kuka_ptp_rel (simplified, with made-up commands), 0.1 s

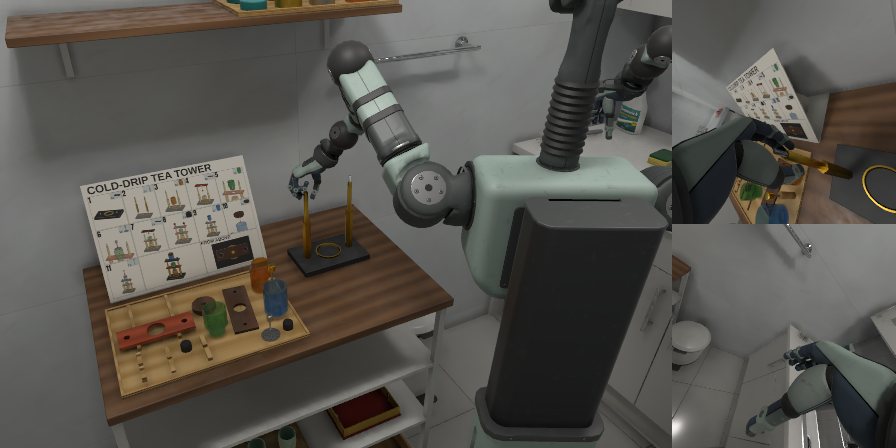R joints 163 52 57 126 75 -16 -20, 419 -238 427, 0 0 -100, 100 0 0, 81, tips 13 -10 103, 18 89 104, 3 90 105, -11 90 102. L joints 137 27 7 103 59 -5 45, 464 450 219, 0 1 -100, -13 -99 -1, 20, tips 13 -23 105, 20 -56 105, 5 -56 105, -8 -34 56. Torso joints 758. Base. Camera -768 360 879, 85 1 -52, 1 -100 0

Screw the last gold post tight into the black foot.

L: PTP_REL {A1 -4.27, A2 -2.13, A3 0.66, A4 -7.90, A5 4.46, A6 -8.76, A7 4.68}
